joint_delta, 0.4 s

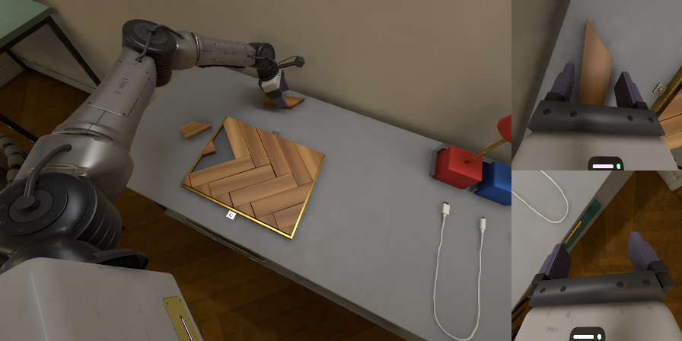R joints 21 78 -27 135 -127 78 61, 415 -385 166, 48 -8 -88, -16 -99 0, 94. L joints 79 59 -106 63 -56 44 -56, 614 497 42, 37 -34 -87, -68 -74 0, 66. Torso joints 281. Base. Head 56 63. Camera 195 52 650, 25 37 -89, 83 -56 0

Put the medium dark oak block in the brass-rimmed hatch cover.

L486488504485506493492500 B500500500
